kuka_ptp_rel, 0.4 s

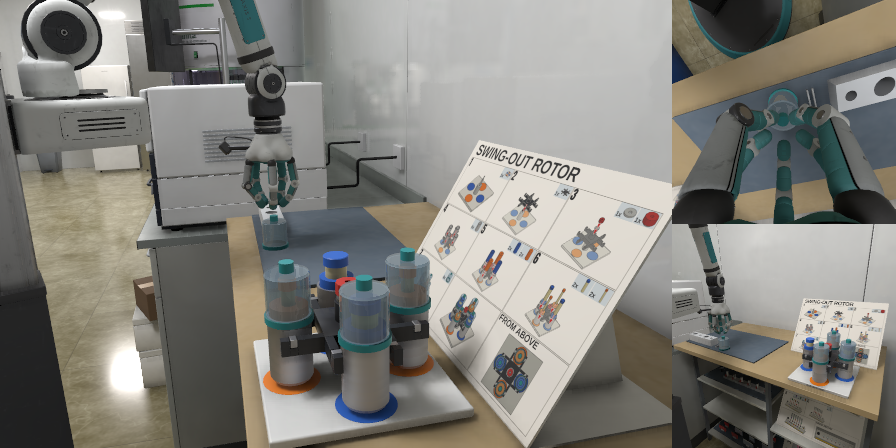R joints 4 31 132 1 18 0, 430 -21 114, -1 0 -100, 100 -7 -1, 31, tips 0 -23 146, 22 -7 146, 14 19 147, -14 19 146, -23 -8 146. Torso joints 839. Base. Camera -87 -1059 376, 53 80 -27, 83 -56 -3

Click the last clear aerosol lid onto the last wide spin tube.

PTP_REL {A1 0.17, A2 0.12, A3 0.02, A4 0.00, A5 -0.14, A6 -0.18}
GRIP(31.0)
